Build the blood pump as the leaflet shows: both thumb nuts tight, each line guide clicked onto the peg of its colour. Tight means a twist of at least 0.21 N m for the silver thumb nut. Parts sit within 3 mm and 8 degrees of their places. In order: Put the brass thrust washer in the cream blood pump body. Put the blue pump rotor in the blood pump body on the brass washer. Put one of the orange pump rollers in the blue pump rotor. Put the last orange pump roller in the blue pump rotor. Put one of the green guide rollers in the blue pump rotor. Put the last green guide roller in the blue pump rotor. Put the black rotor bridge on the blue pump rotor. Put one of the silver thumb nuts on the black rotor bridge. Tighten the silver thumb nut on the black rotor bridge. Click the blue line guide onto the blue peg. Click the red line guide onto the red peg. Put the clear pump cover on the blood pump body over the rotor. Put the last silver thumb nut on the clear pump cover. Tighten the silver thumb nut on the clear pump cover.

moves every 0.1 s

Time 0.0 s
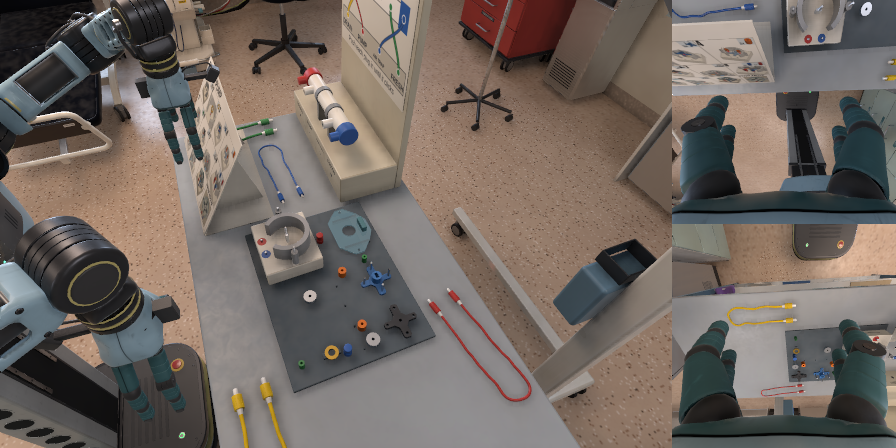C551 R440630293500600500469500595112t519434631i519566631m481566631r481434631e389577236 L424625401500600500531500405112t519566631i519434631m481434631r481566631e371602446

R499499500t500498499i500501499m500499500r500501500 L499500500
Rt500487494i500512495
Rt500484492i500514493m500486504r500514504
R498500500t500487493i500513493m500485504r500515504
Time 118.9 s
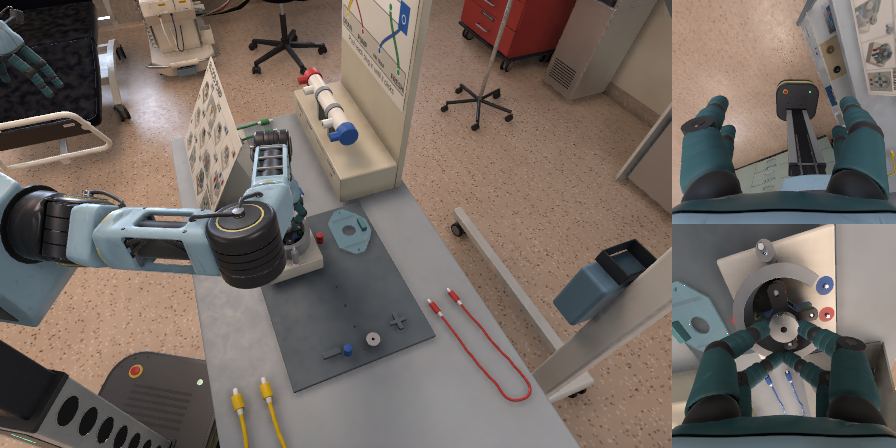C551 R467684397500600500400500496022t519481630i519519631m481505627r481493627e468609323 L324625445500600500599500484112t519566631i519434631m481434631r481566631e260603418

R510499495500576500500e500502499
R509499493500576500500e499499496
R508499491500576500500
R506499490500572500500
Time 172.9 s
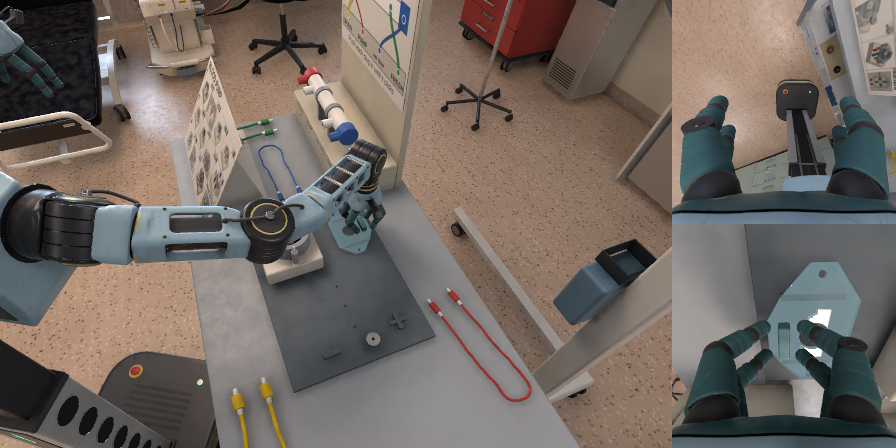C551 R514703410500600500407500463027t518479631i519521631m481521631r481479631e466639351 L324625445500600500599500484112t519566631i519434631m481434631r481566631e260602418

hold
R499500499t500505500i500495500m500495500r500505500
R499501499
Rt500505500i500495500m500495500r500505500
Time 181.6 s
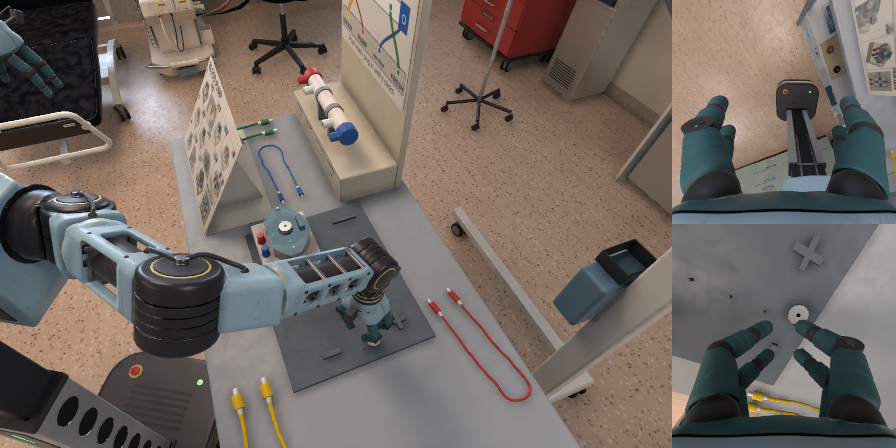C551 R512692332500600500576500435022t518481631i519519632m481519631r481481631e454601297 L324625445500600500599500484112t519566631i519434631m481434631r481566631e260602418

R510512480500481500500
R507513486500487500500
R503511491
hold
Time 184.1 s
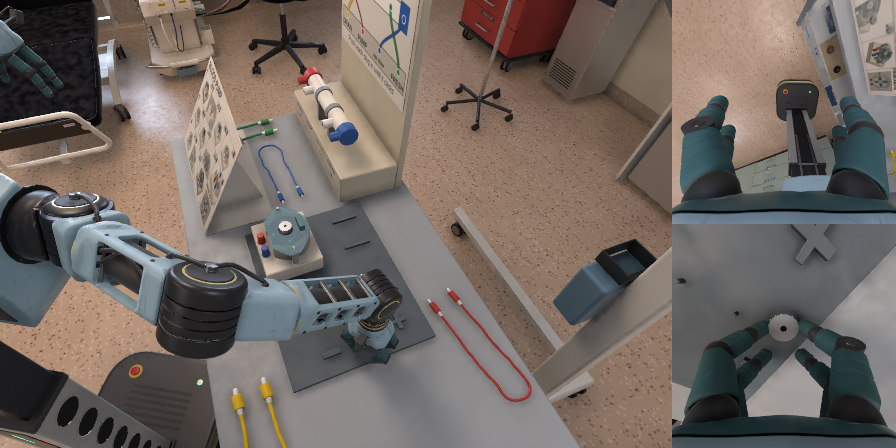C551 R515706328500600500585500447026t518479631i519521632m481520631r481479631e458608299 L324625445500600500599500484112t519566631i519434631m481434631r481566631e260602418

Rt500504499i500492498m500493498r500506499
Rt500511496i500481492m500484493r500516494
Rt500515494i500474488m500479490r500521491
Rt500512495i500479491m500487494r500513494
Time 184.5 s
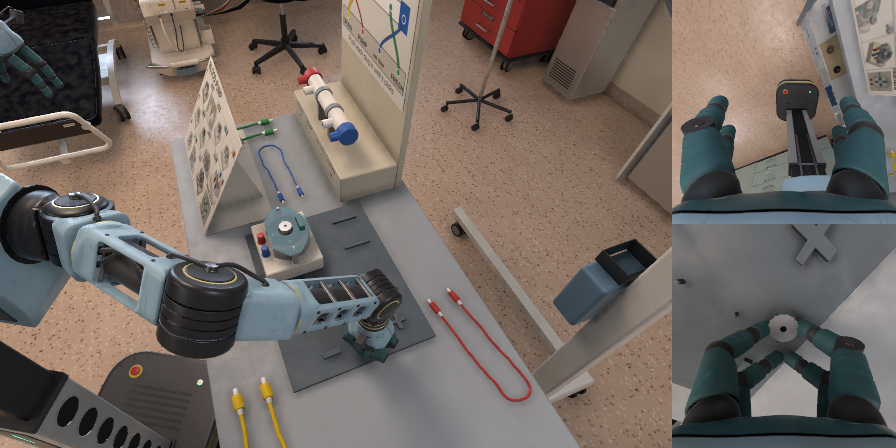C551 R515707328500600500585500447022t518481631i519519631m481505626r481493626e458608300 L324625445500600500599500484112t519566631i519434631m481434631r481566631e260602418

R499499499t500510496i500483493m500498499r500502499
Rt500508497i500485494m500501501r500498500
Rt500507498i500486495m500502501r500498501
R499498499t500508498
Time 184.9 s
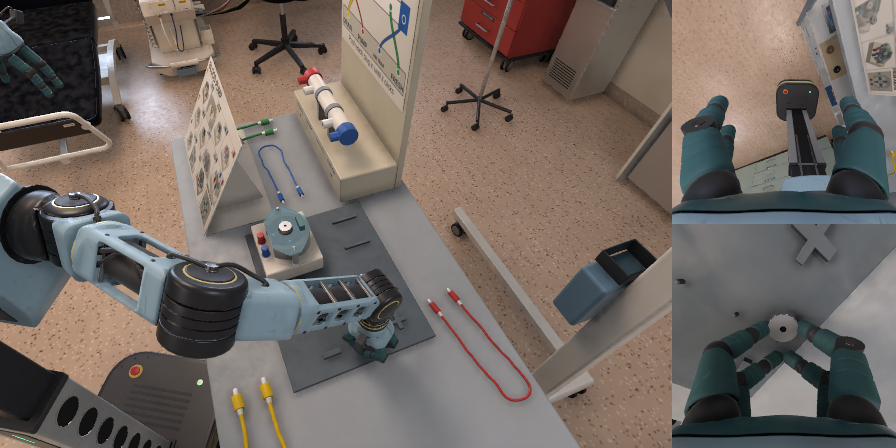C551 R515707328500600500585500447023t518480631i519519631m481507627r481491627e458608300 L324625445500600500599500484112t519566631i519434631m481434631r481566631e260602418

R499492499t500509497i500485494m500499499r500501499
R498485501500499500500r500502499
R492479507500495500500
R484476516500489500500t500510497i500484494
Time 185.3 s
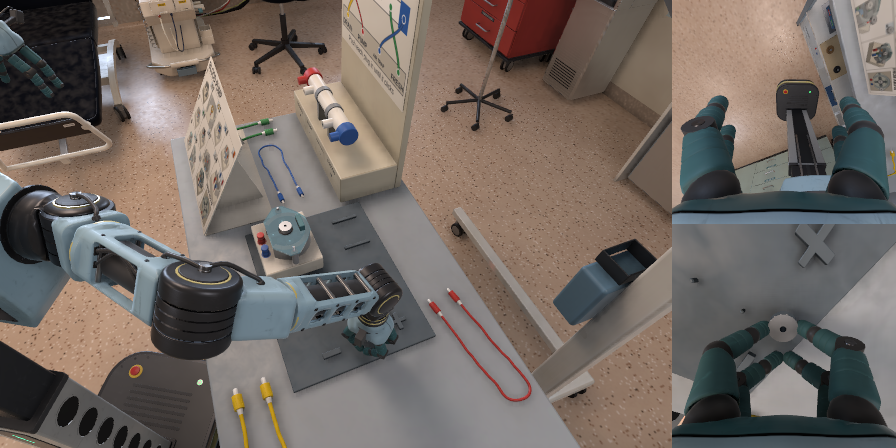C551 R514702329500600500586500449023t518480630i519519631m481506626r481492627e457607299 L324625445500600500599500484112t519566631i519434631m481434631r481566631e260602418

R473474528500483500500e491487492
R465473537500477500500i500483494m500498500r500502500e491487493
R459471544500473500500e492489494
R456470548500470501500r500502499e494489497
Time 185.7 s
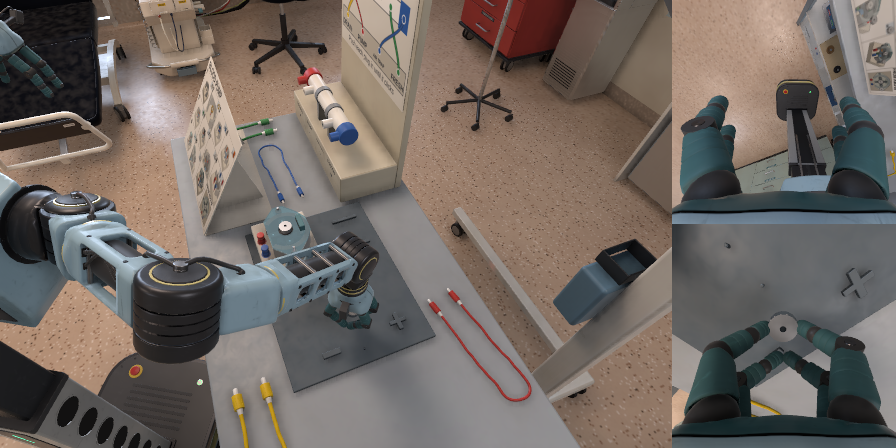C551 R503694341501600500596499472023t518480630i519519631m481506627r481492627e454602296 L324625445500600500599500484112t519566631i519434631m481434631r481566631e260602418

R454469550500469501500i500484494
R454470550500469501500
R456471547501470501500t500509498i500485495m500500499r500501500
R459473544501472501500t500509497r500501500
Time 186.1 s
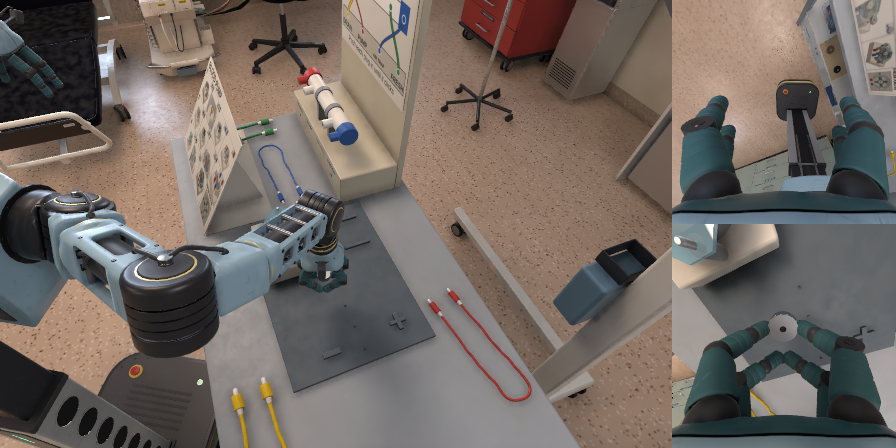C551 R489684357501600499600499505023t518480631i519519631m481506626r481492627e453599296 L324625445500600500599500484112t519566631i519434631m481434631r481566631e260602418

R463476539501475501500i500486495r500499500
R467478535500478501500m500500501
R472482530500482501500
R476485525500485501500i500484494m500499500r500502499
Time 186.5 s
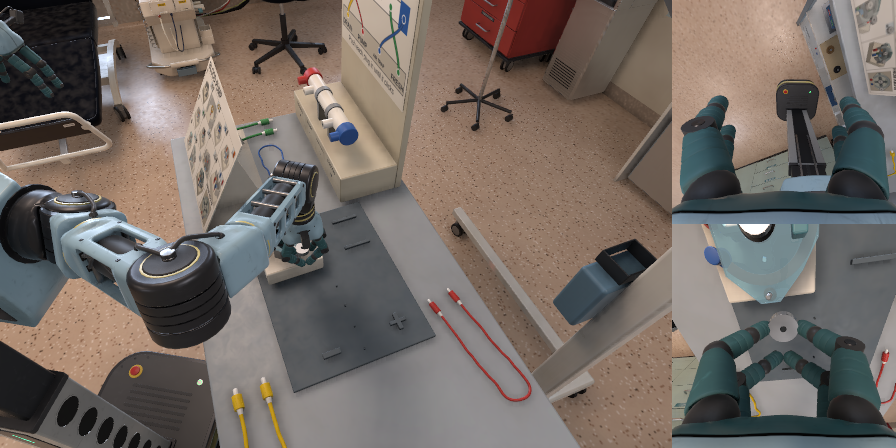C551 R479678368500600499596500528023t518480630i519519631m481507627r481491627e455599299 L324625445500600500599500484112t519566631i519434631m481434631r481566631e260602418

R482492518501489501500
R487499512501492500500
R492502506
hold
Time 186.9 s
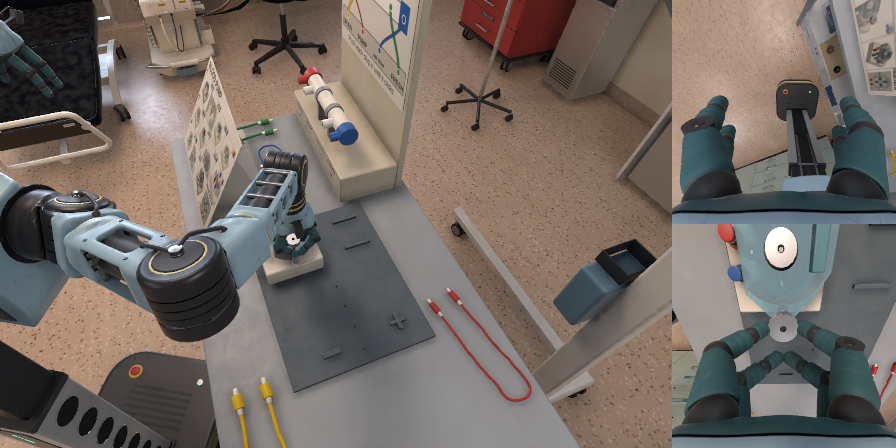C551 R476677372500600500593500537023t518480630i519519631m481507627r481492627e456600301 L324625445500600500599500484112t519566631i519434631m481434631r481566631e260602418

hold
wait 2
R499500500500499501500
R499501500
R499503500
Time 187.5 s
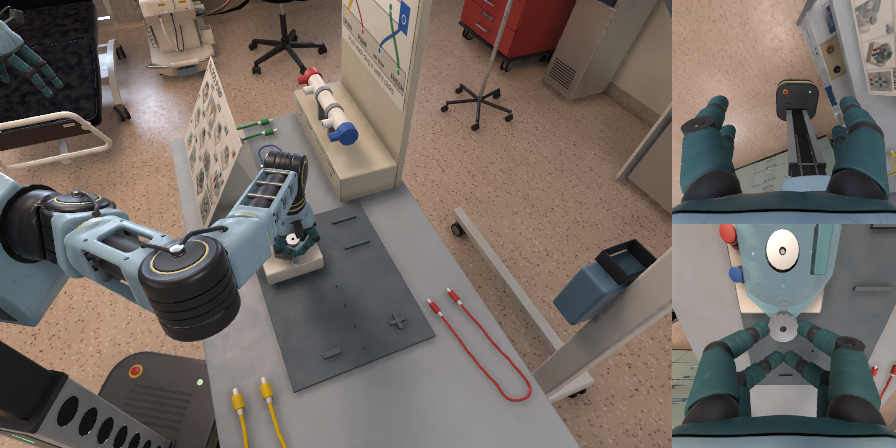C551 R475677372500600500593500537023t518480630i519519631m481507627r481492627e457600301 L324625445500600500599500484112t519566631i519434631m481434631r481566631e260602418

R499505500e503506502
R499506499
R499506499
R499506499
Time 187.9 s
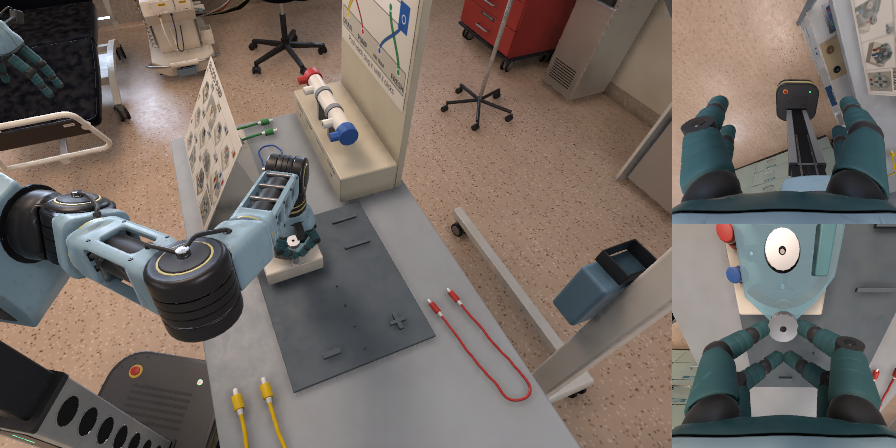C551 R476679372499600500593501538023t518480630i519519631m481507627r481492627e457601302 L324625445500600500599500484112t519566631i519434631m481434631r481566631e260602418

R499506499
R499506499
R499505499
R499504500
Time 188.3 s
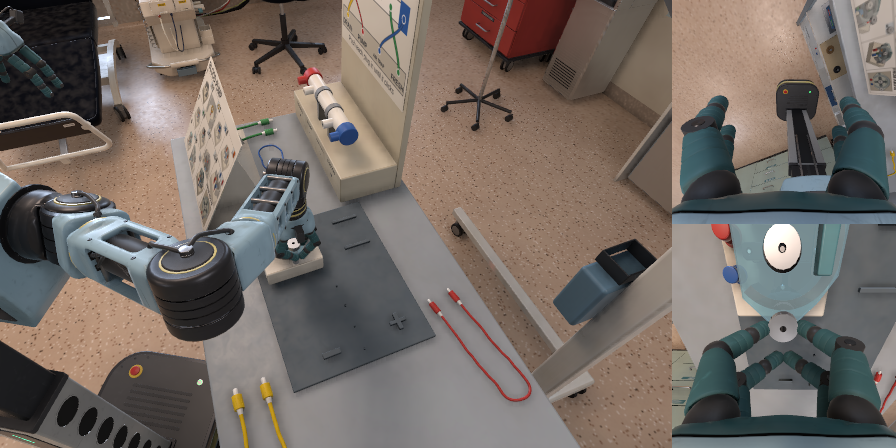C551 R476681372499600500593501538023t518480630i519519631m481507627r481492627e458602302 L324625445500600500599500484112t519566631i519434631m481434631r481566631e260602418

hold
hold
R499499500t500511497i500484494m500498499r500502499
Rm500497499r500503499
hold
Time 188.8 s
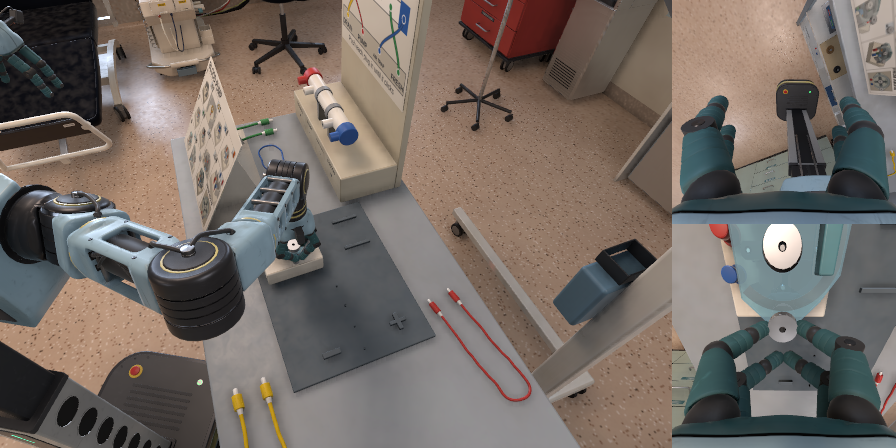C551 R475682372499600500593501538023t518480631i519518631m481506627r481492626e458602302 L324625445500600500599500484112t519566631i519434631m481434631r481566631e260602418

R498499500500502500500t500512496i500482493m500496498r500503499
R497499499500511500500r500504499
R495499498500524500500t501513496m500496498
R492499498500542500500i500481493r500504498
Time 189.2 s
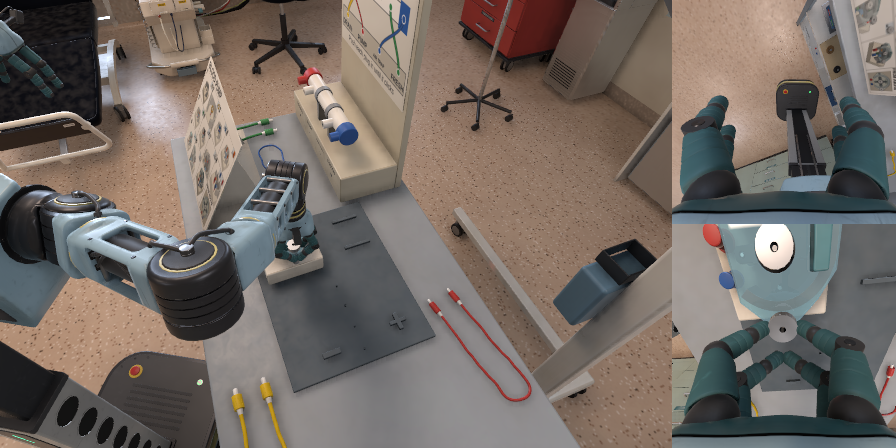C551 R475682372499600500597501523022t518480631i519518631m481506626r481493627e458601302 L324625445500600500599500484112t519566631i519434631m481434631r481566631e260602418

R489499499500559499500
R488499501500569499500e499497501
R488499503499575500500e501498502
R489499505500576500500e502500504
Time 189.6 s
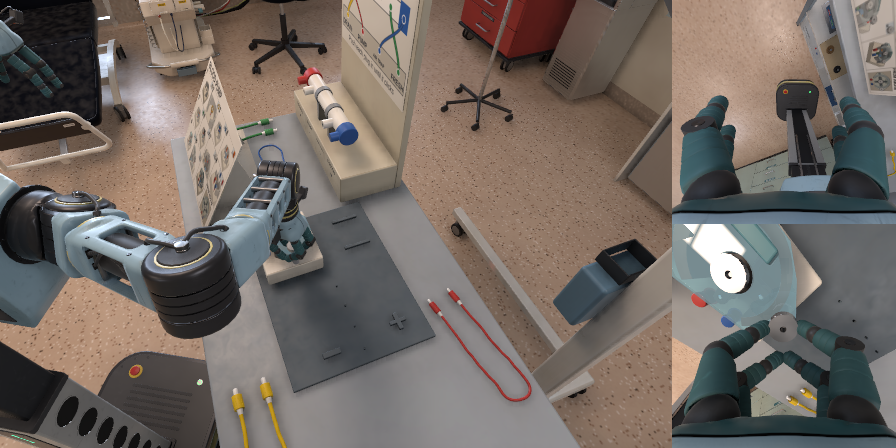C551 R471682372500600500588500452022t519480631i519519631m481506626r481493626e457600302 L324625445500600500599500484112t519566631i519434631m481434631r481566631e260602418

R490499507500577500500e503499505
R492499509500577500500e504499508
R494499511500577500500e506501510
R496500511500577500500e507503512
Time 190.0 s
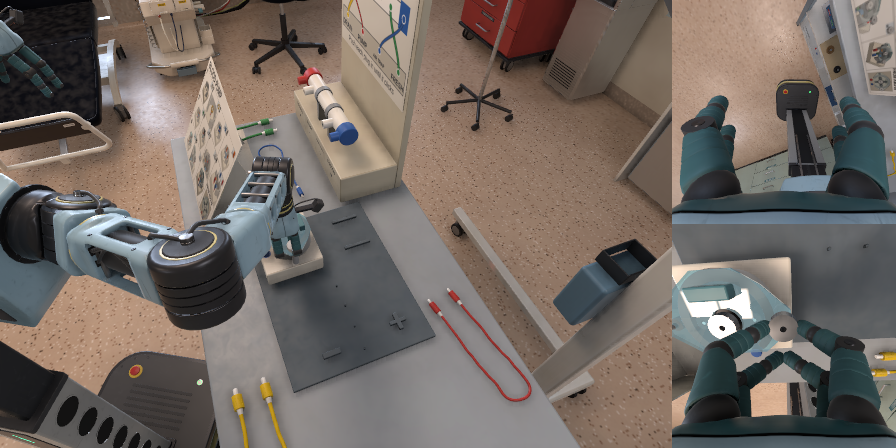C551 R469682375500600500522500402022t519480630i519519631m481506626r481493626e458599304 L324625445500600500599500484112t519566631i519434631m481434631r481566631e260602418

R499499512500577500500e507503511
R501499511500577500500e507504512
R504499510500577500500e506503511
R506499509500577500500e506504511
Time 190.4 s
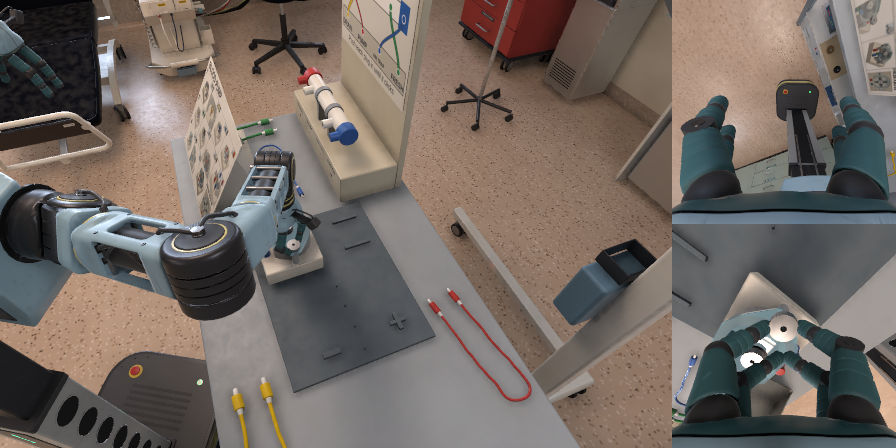C551 R470682379500600500441500419022t519481630i519519631m481506626r481493626e460600308 L324625445500600500599500484112t519566631i519434631m481434631r481566631e260602418

R508500507500577500500
R509500505500577500500
R510499503500577500500
R510499500499577500500
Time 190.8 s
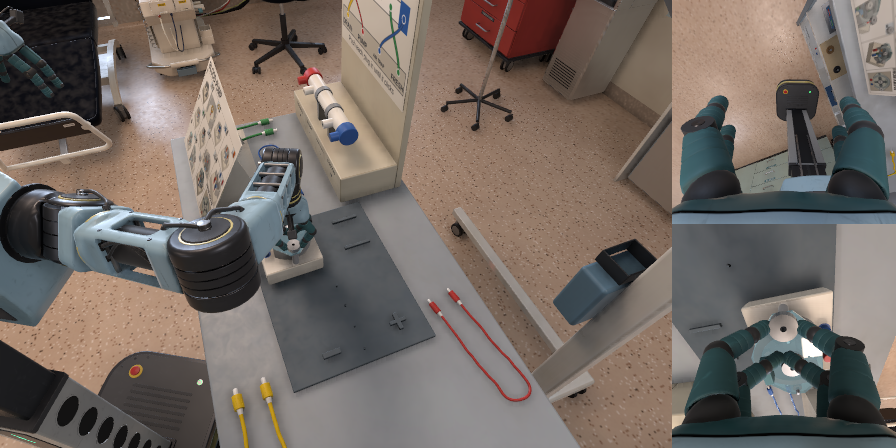C551 R473682381500600500400500491022t519480630i519519631m481506626r481493626e462600310 L324625445500600500599500484112t519566631i519434631m481434631r481566631e260602418

R510500498499577500500e501500503
R510500495499577500500e500499501
R509499493500577500500e499499500
R507499491500577500500
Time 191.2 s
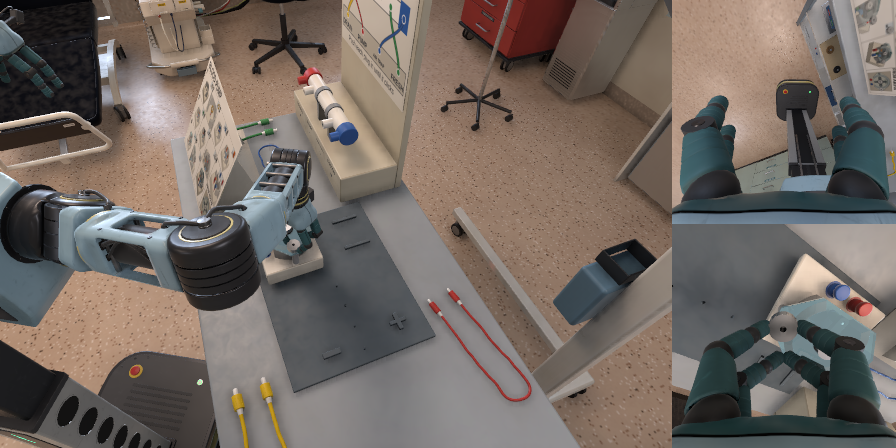C551 R477682380499600500427500569022t519480631i519519631m481506626r481493626e462600310 L324625445500600500599500484112t519566631i519434631m481434631r481566631e260602418

R505499490500574500500
R502499492500554500500
R500499495500531500500i501480492
Ri501481492
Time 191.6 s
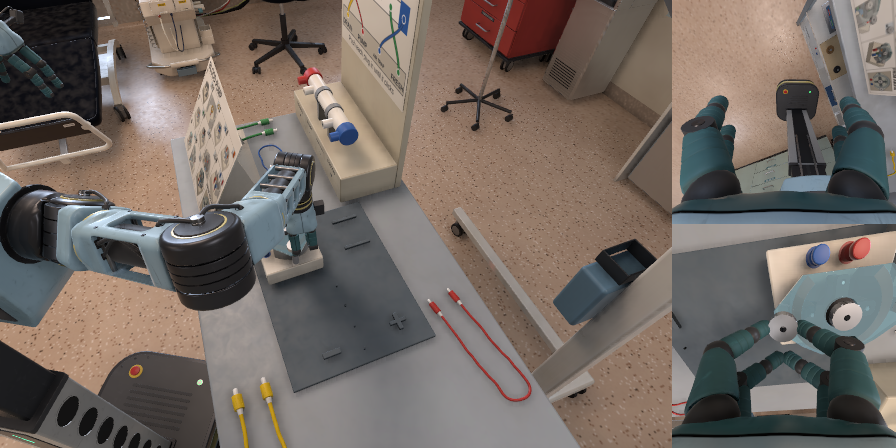C551 R478682378499600500475500597022t519480631i519519631m481506626r481493626e460598309 L324625445500600500599500484112t519566631i519434631m481434631r481566631e260602418

Rt499512496i501481492
Ri501481492
Ri501481492
R498499500500499500500t500509497i501485495m500497499r500503499
R498499501500494500500t500503499i500495498m500499499r500501499
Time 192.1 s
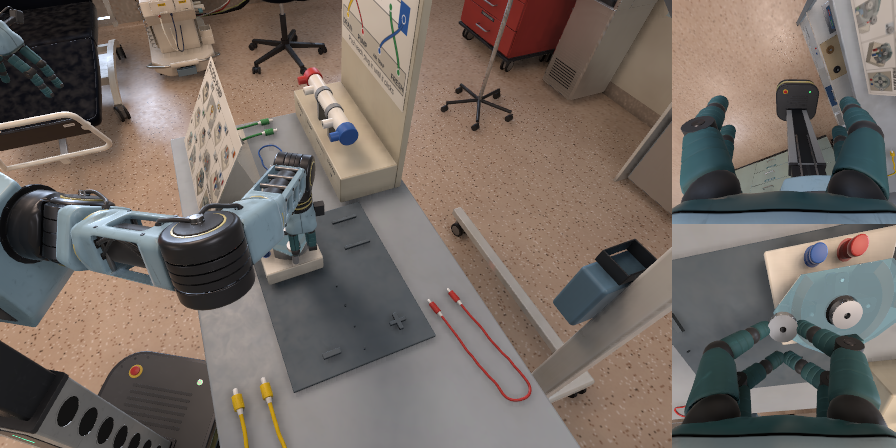C551 R478682378499600500477500597022t518480631i519519631m481506626r481493626e460597309 L324625445500600500599500484112t519566631i519434631m481434631r481566631e260602418

R498499502500486500500t500499500i500501500m500501500r500499500
R496499504500467500500t500497500i500504500m500503500r500497500
R495499507500448499500t500497500i500504500m500504500r500496500
R492500508501433499500e505511504
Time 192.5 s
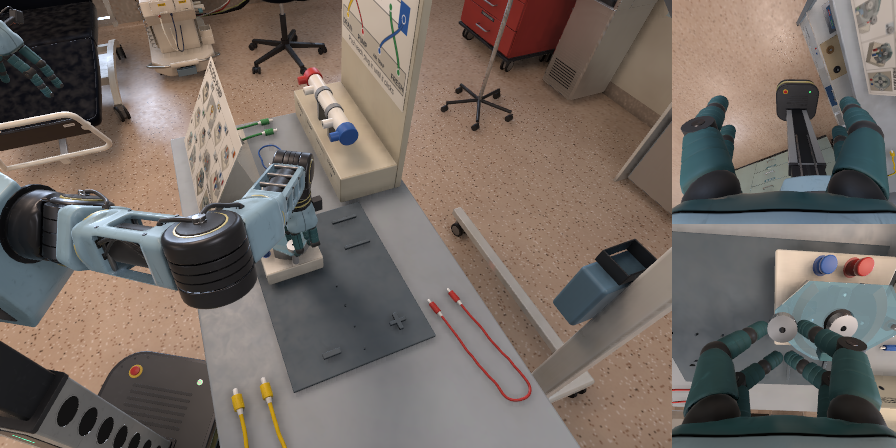C551 R477682379499600500450500587029t518477631i519521631m481508627r481490626e461598310 L324625445500600500599500484112t519566631i519434631m481434631r481566631e260602418

R491500507501427500500
R489499505501425500500
R488499503500424500500m500505501r500496501
R486499501501424500500t500501500m500509503r500492503
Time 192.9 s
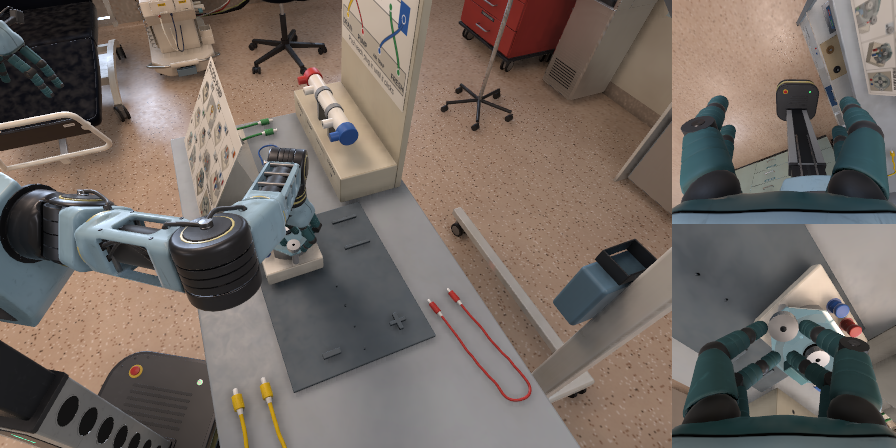C551 R475682381500600500403500523031t518476631i519523631m481511627r481488627e462601311 L324625445500600500599500484112t519566631i519434631m481434631r481566631e260602418

R486499498501424500500m500510504r500491504
R487499496501424500500m500509503r500492503e498501494
R488499493501424500500m500506502e497501493
R490499491500424500500r500496501e497501493
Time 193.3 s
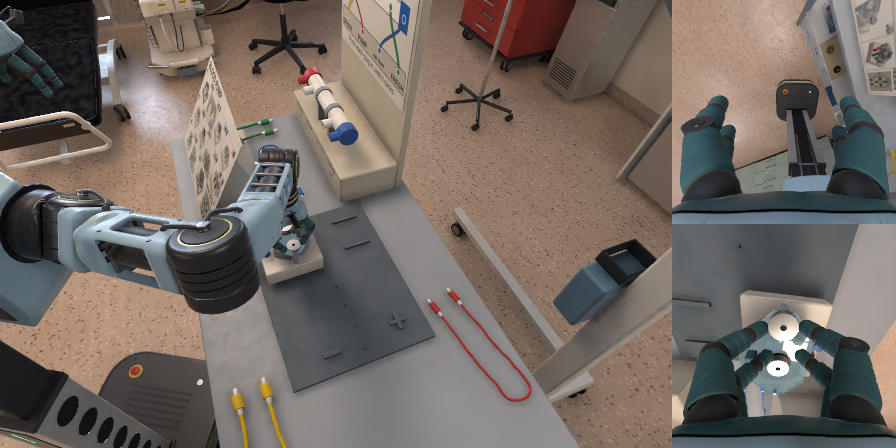C551 R471682381499600500418500443030t518477631i519523631m481521630r481479630e461601309 L324625445500600500599500484112t519566631i519434631m481434631r481566631e260602418

R492499489500424500500e496499492
R494499488501424500500e495498491
R496499487501424500500m500501500e494498490
R499499487501424500500
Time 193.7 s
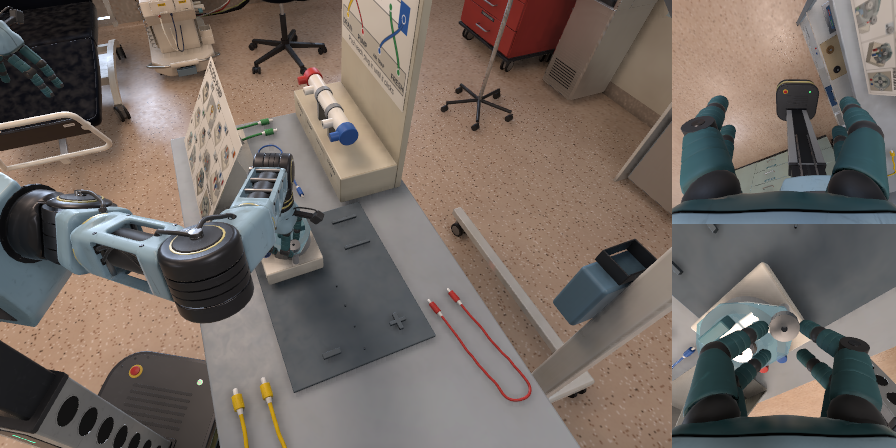C551 R469682377499600500488500401030t518477631i519523631m481523631r481477631e460600306 L324625445500600500599500484112t519566631i519434631m481434631r481566631e260602418

R501499487500424500500
R504499488500424500500
R506499490501424500500
R508499491501424500500e497503493
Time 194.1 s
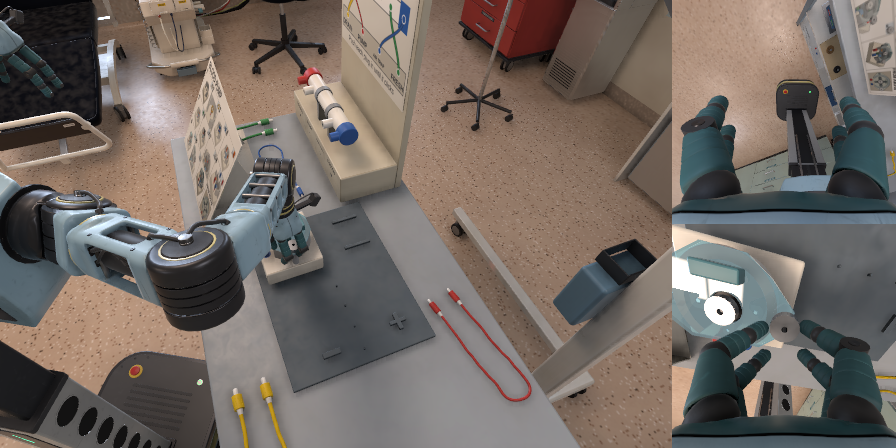C551 R470682374499600500566500424031t518477631i519523631m481523631r481477631e458599304 L324625445500600500599500484112t519566631i519434631m481434631r481566631e260602418

R509500493501424500500e499505496
R510500495501424500500e500506497
R511499497500424500500e502506500
R511499500501424500500e503506502
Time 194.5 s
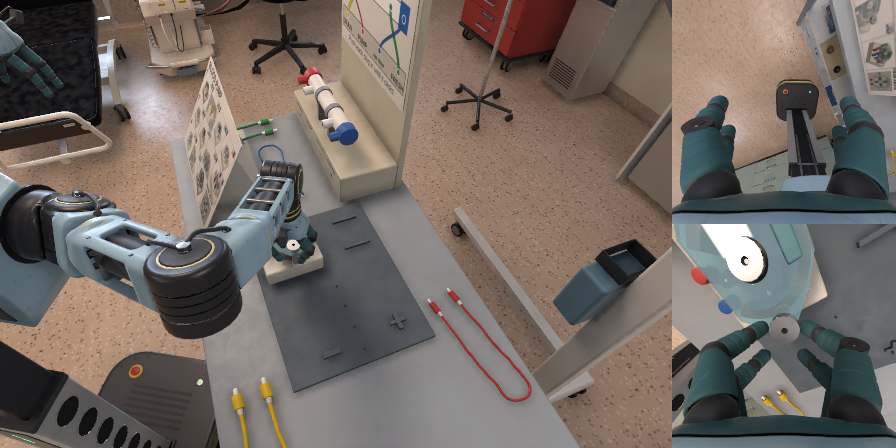C551 R473682372499600500600501498031t518477631i519523631m481523631r481477631e457601302 L324625445500600500599500484112t519566631i519434631m481434631r481566631e260602418

R511499503501423499500e504507503
R510499505501423499500e505508505
R508499507500427499500
R505499505500447500500
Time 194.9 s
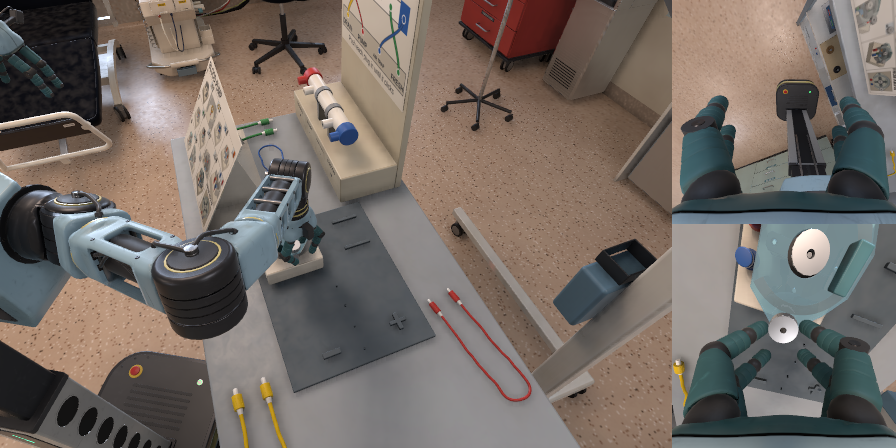C551 R477682373500600500568500573031t518477631i519523631m481523631r481477631e459603303 L324625445500600500599500484112t519566631i519434631m481434631r481566631e260602418

R502499503500470500500
hold
hold
hold
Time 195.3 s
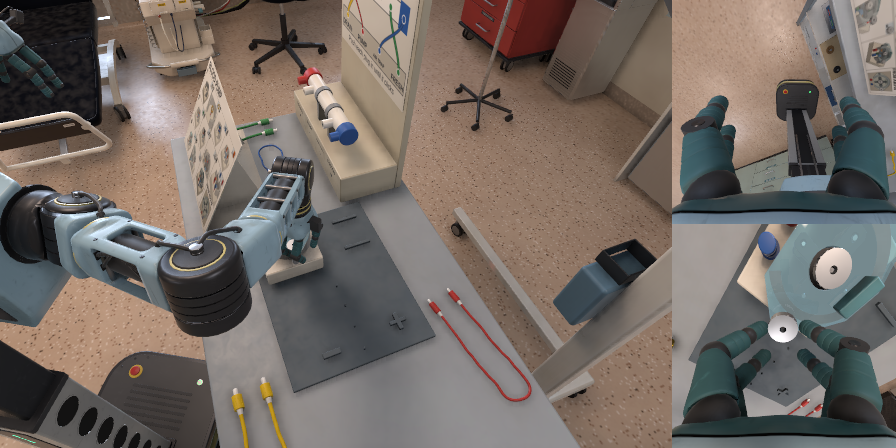C551 R478682374500600500547500588031t518477631i519523631m481523631r481477631e459603304 L324625445500600500599500484112t519566631i519434631m481434631r481566631e260602418

hold
Rt501505500i500495500m500496500r500504500
Rt501509500
Rt500504500i500495500m500496500r500504500
Rt500498500i500499500m500496500r500504500
